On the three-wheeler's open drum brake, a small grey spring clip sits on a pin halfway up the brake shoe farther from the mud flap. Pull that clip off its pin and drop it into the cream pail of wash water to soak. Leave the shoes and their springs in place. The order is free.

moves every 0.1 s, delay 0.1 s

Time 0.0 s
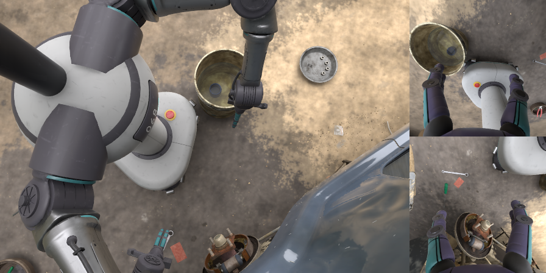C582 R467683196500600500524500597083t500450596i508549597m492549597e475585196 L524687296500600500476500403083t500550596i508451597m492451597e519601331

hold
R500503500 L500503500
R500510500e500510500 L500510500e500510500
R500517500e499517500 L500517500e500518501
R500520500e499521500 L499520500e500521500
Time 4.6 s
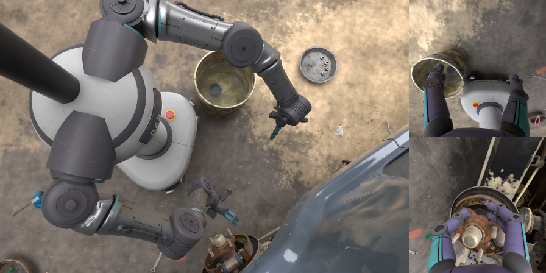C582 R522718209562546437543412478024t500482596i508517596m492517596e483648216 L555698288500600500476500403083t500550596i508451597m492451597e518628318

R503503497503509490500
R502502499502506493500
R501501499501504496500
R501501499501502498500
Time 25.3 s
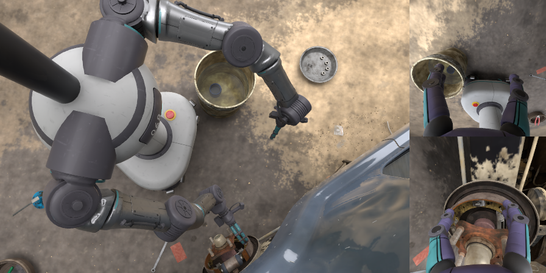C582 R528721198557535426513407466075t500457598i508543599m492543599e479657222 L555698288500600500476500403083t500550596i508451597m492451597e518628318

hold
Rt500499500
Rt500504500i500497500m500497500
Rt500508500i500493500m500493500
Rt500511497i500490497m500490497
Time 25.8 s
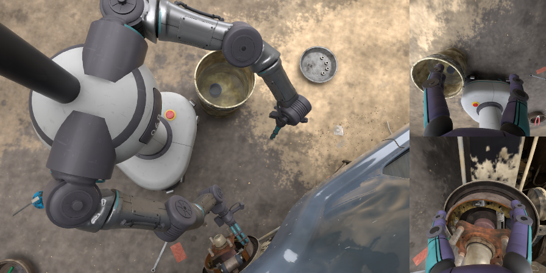C582 R528721198557535426513407466083t500451596i508548597m492548597e479657222 L555698288500600500476500403083t500550596i508451597m492451597e518628318

Rt500511493i500489493m500490493
Rt500509492i500489491m500490491
Rt500508490i500490490m500490490
Rt500509493i500491493m500490493
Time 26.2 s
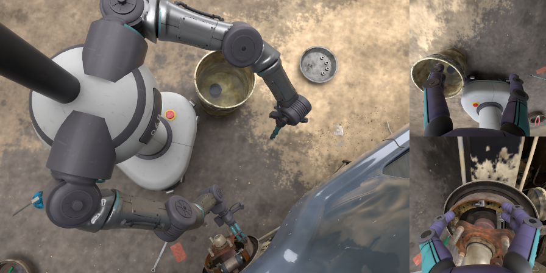C582 R528721198557535426513407466061t500463592i508536593m492536593e479657222 L555698288500600500476500403083t500550596i508451597m492451597e518628318

Rt500509496i500490496m500490496
Rt500508498i500490498m500490498
Rt500509499
Rt500509500i500495500m500495500
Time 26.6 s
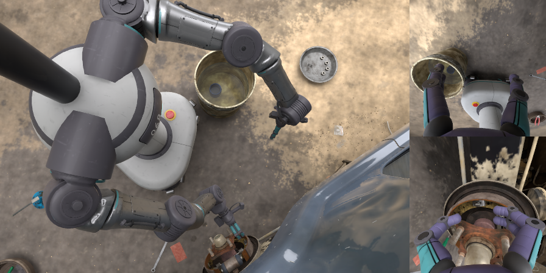C582 R528721198557535426513407466036t500475584i508522585m492523585e479657222 L555698288500600500476500403083t500550596i508451597m492451597e518628318

Rt500505500i500496500m500495500
Rt500501500i500497500
Rt500499500
Rt500502500
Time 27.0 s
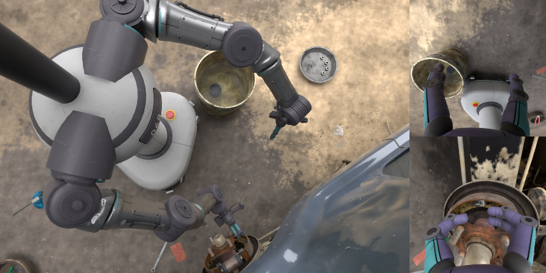C582 R528721198557535426513407466023t500482584i508517585m492517585e479657222 L555698288500600500476500403083t500550596i508451597m492451597e518628318

Rt500503499i500496499m500496499
Rt500501500i500499500m500500501
Rt500502499i500498499m500499499
Rt500500501i500501500m500502500
Ri500501501m500501500
hold
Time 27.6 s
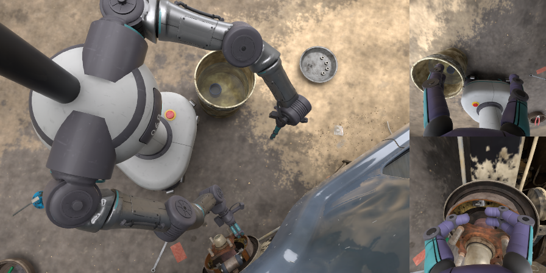C582 R528721198557535426513407466019t500484584i508514584m492515584e479657222 L555698288500600500476500403083t500550596i508451597m492451597e518628318

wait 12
Ri500501500
Rt500496505i500505505m500505505
Rt500485511i500516511m500516511
Rt500473512i500527512m500527512
Rt500473507i500525507m500525508
Rt500480501i500519501m500519501
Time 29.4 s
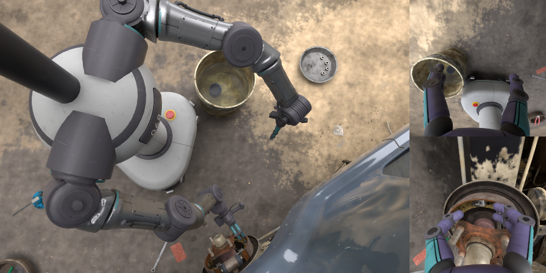C582 R528721198557535426513407466048t500470595i508530596m492530595e479657222 L555698288500600500476500403083t500550596i508451597m492451597e518628318

Rm500510499
hold
hold
Rt500502500i500498500m500497500
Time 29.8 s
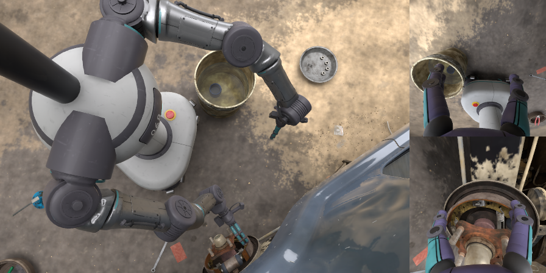C582 R528721198557535426513407466083t500450596i508549597m492549597e479657222 L555698288500600500476500403083t500550596i508451597m492451597e518628318

Rt500505500i500494500m500493500
Rt500508500i500491500m500491500
Rt500510500i500490500m500490500
Rt500510500i500489500m500490500
Rt500508500i500489500m500489500
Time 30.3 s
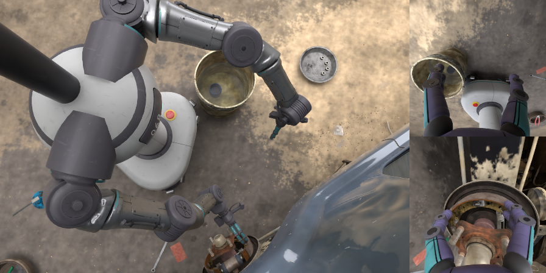C582 R528721198557535426513407466070t500458597i508540597m492540597e479657222 L555698288500600500476500403083t500550596i508451597m492451597e518628318

Rt500506500i500489500m500489500
Rt500506500i500489500m500489500
Rt500506500i500489500m500489500
Rt500507500i500488500m500488500
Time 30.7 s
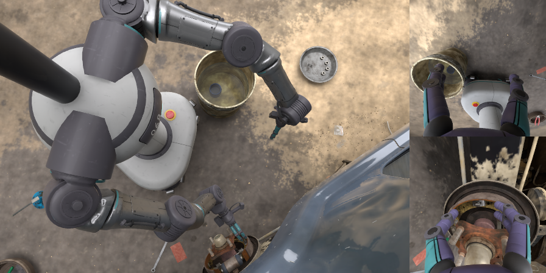C582 R528721198557535426513407466046t500468597i508526597m492526597e479657222 L555698288500600500476500403083t500550596i508451597m492451597e518628318

Rt500508500i500488500m500488500
Rt500508500
Rt500509499
Rt500510499i500496499m500496499
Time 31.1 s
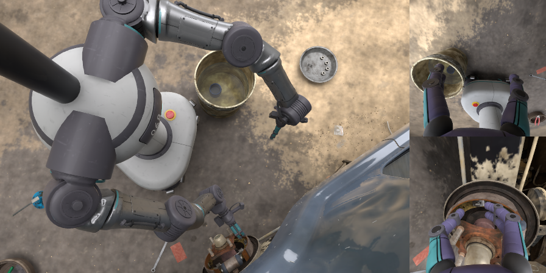C582 R528721198557535426513407466025t500477597i508514597m492514597e479657222 L555698288500600500476500403083t500550596i508451597m492451597e518628318

Rt500506500i500497500m500497500
Rt500505500i500498500m500498500
Rt500505500
Rt500504499i500497499m500497499
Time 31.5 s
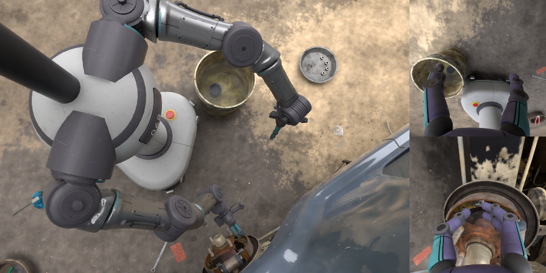C582 R528721198557535426513407466014t500485596i508511597m492511597e479657222 L555698288500600500476500403083t500550596i508451597m492451597e518628318

R499500500t500507497i500494498m500494498
R498500499503501499500t500501500i500499500m500499500
R498500498506503497500t500500501i500502501m500502501
R499501496508504496500i500503501m500503501
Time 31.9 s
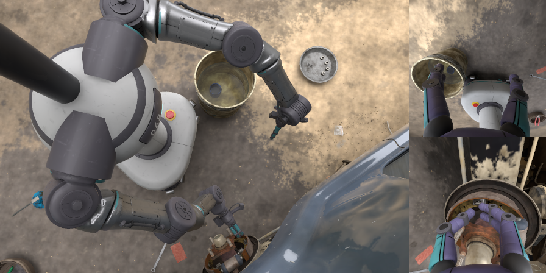C582 R528721197557536426513408464005t500490595i508507596m492507596e479656221 L555698288500600500476500403083t500550596i508451597m492451597e518628318

R500502494509503496500
R501502493508503496500
R502501493507503497500
R502501492504502498500
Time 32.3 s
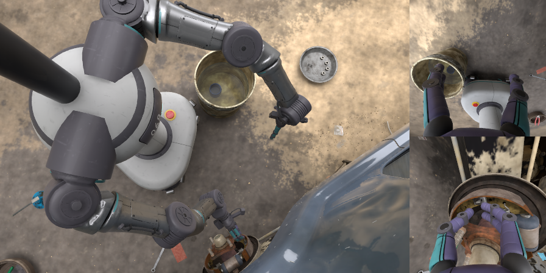C582 R528722195556542429504413451010t500489596i508510597m492510597e479655218 L555698288500600500476500403083t500550596i508451597m492451597e518628318

R503501492
R504501494
R503501496
R502500497
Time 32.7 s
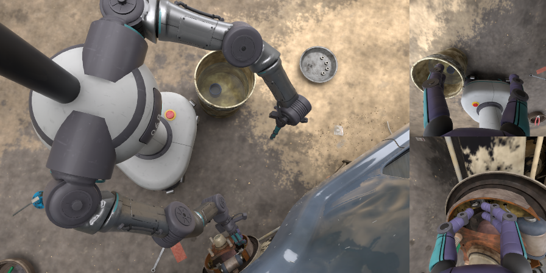C582 R529723192555543429502414449010t500489596i508510597m492510597e478656218 L555698288500600500476500403083t500550596i508451597m492451597e518628318

R501500498
hold
hold
hold
R500499500498499500500t500502500i500498500m500498500
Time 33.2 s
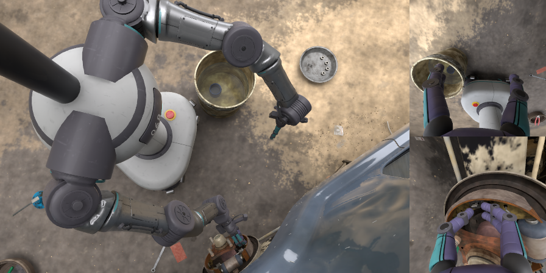C582 R530723191555543429502414449010t500489596i508510597m492510597e478656219 L555698288500600500476500403083t500550596i508451597m492451597e518628318

R501499499496499500500t500504499i500497499m500497499
R501499498497499500500t500508497i500494498m500494498
R501499497498500499500t500501500i500499500m500499500
R501499497498500499500
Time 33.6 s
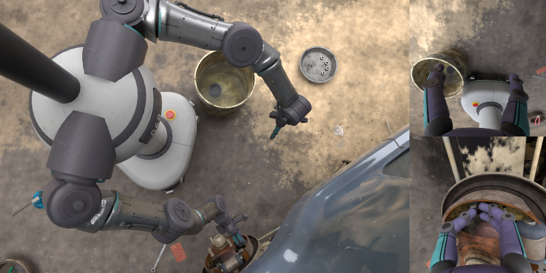C582 R530722190556540428503412453001t500494595i508506596m492506596e478657220 L555698288500600500476500403083t500550596i508451597m492451597e518628318

hold
R501500499
Ri500502501
R500500499
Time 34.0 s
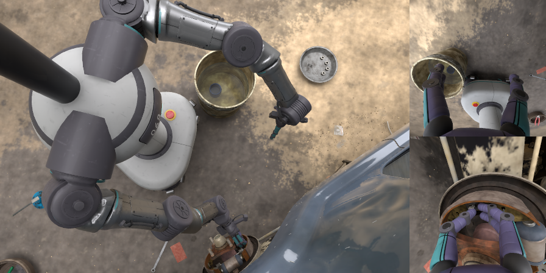C582 R531722190557539427502411454003t500492596i508506596m492507597e477658222 L555698288500600500476500403083t500550596i508451597m492451597e518628318

Ri500503501
Ri500504502
Rt500499501
hold
Ri500505502
Ri500502501m500499500
Rt500501500i500497501m500495500
hold
Ri500496501m500495500
Rt500503498i500499499m500499499
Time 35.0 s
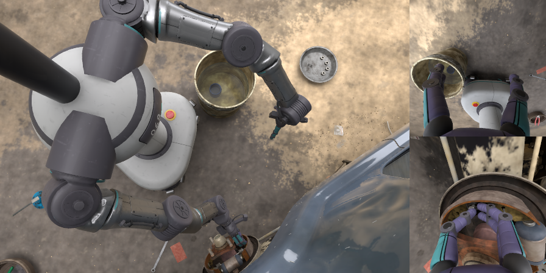C582 R530723190557539427502411454001t500492596i508505597m492505597e477659222 L555698288500600500476500403083t500550596i508451597m492451597e518628318

Rt500508497i500496498m500497498
hold
Rt500507497
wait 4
R500499499499500499500
R500499499498500498500
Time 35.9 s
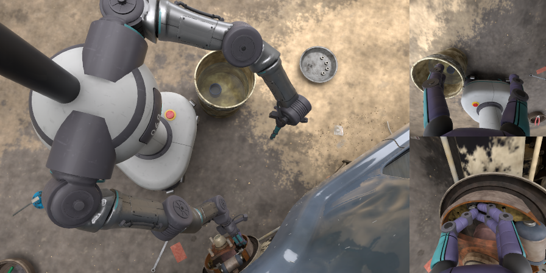C582 R530723190557539427502411454000t500495595i508505596m492501595e477659222 L555698288500600500476500403083t500550596i508451597m492451597e518628318

hold
R500499499498500499500i500498499m500498499
R500499499498500498500i500498499
hold
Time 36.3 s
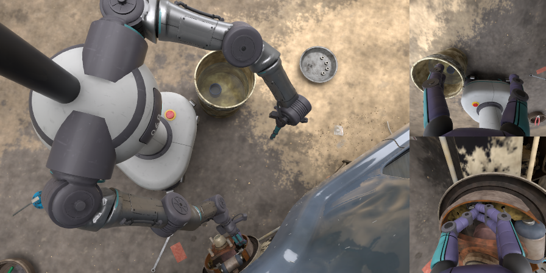C582 R530723190557536427501410456000t500496595i508502595m492501595e476660223 L555698288500600500476500403083t500550596i508451597m492451597e518628318

R500499500499500499500
hold
Rt500501500i500501500m500501500
Rt500501500i500500501
Ri500499500
R500500499i500499500m500499500
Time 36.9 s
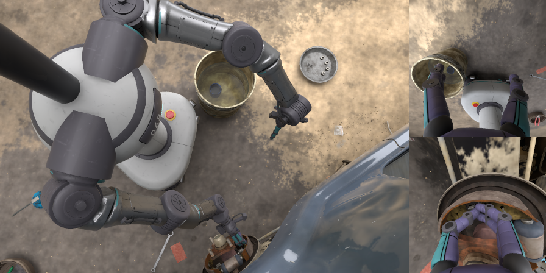C582 R530722190558534426499409458000t500497594i508503596m492502595e475661225 L555698288500600500476500403083t500550596i508451597m492451597e518628318

hold
Rt500504498i500497498m500496499
hold
R500499500t500501499i500499499m500499499
R499499501t500496501i500504501m500505501
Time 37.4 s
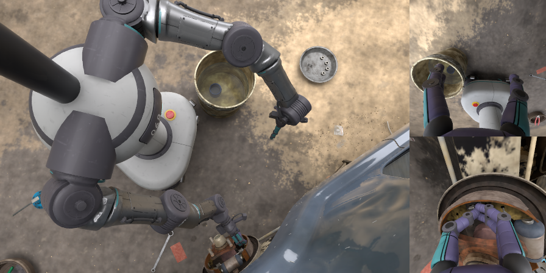C582 R530723190558534426499409458000t500497594i508502595m492502596e475661225 L555698288500600500476500403083t500550596i508451597m492451597e518628318

R498499502504501503500t500493501i500507501m500508501
R498498502508501505500t500493501i500507501
R499497501509500506500t500495501e507481475
R499497500509500506500t500498501
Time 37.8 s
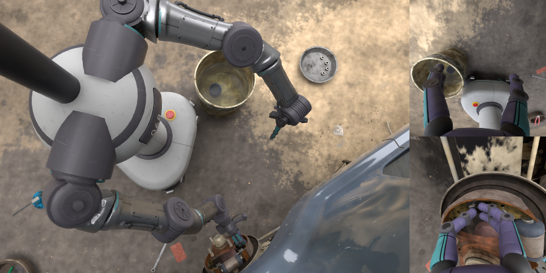C582 R530722191556541428502412452005t500492595i508507596m492508596e478657219 L555698288500600500476500403083t500550596i508451597m492451597e518628318

R500498501
R500499501502500501500
hold
hold
